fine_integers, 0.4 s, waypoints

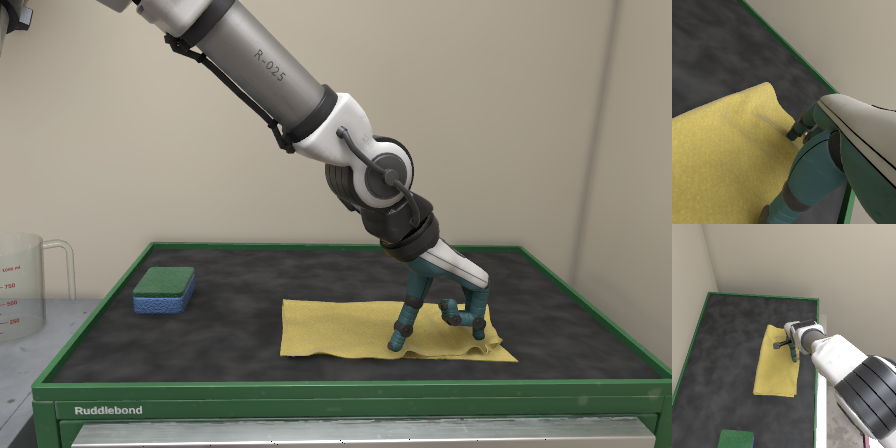R 635 -496 14, -1 1 -100, 27 -96 -1, 70, tips 15 -13 123, 15 101 124, 6 43 74, -10 40 66. Camera 47 -321 324, 96 -7 -28, -6 -100 3
63548,-49575,1360,-31031,-4227,63,6962,1523,-1263,12260,1547,10052,12449,623,4346,7412,-1002,4048,6632

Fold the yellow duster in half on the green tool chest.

63526,-49410,1136,-30940,-4222,66,6489,1510,-1274,12341,1556,9218,12626,620,4274,7332,-1006,4069,6636
